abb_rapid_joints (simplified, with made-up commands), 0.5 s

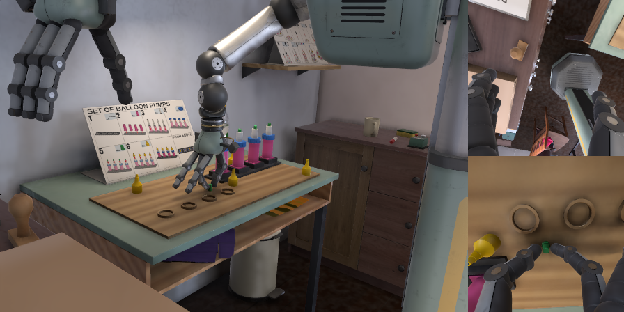R joints 80 34 -118 97 -58 -12 74, 468 -195 31, 0 0 -100, 23 97 0, 12, tips 0 -16 145, 23 102 129, 0 14 147, -23 102 129. L joints 156 74 -147 142 -84 16 -120, 333 354 323, 0 0 -100, 0 -100 0, 126, tips 0 76 145, 23 -74 147, 0 -74 147, -23 -74 147. Torso joints 717. Base. Camera -74 724 398, 44 -86 -26, -88 -47 5
T_ROB_R: MoveAbsJ [80.0,34.3,-117.9,96.7,-57.6,-12.0,74.1], v10, fine, tool0;
T_ROB_R: g_MoveTo 11.8;
T_ROB_R: Set_thumb [0.0,-15.5,145.1];
T_ROB_R: Set_index [23.0,102.2,129.4];
T_ROB_R: Set_middle [0.0,14.0,146.6];
T_ROB_R: Set_ring [-23.0,102.4,129.1];
T_ROB_L: MoveAbsJ [156.1,74.0,-146.8,141.5,-83.5,15.5,-119.8], v10, fine, tool0;
T_ROB_L: g_MoveTo 126.1;
T_ROB_L: Set_thumb [0.0,75.7,144.9];
T_ROB_L: Set_index [23.0,-74.1,146.5];
T_ROB_L: Set_middle [0.0,-74.1,146.5];
T_ROB_L: Set_ring [-23.0,-74.1,146.5];
Set_torso [717.4];
Set_base [0.0,0.0,0.0];

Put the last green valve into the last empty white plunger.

T_ROB_R: MoveAbsJ [79.9,34.2,-117.9,96.5,-57.4,-12.1,73.9], v10, fine, tool0;
T_ROB_R: g_MoveTo 0.0;
T_ROB_R: Set_thumb [0.0,-9.3,143.9];
T_ROB_R: Set_index [23.0,95.0,135.5];
T_ROB_R: Set_middle [0.0,7.5,144.7];
T_ROB_R: Set_ring [-23.0,95.3,135.2];
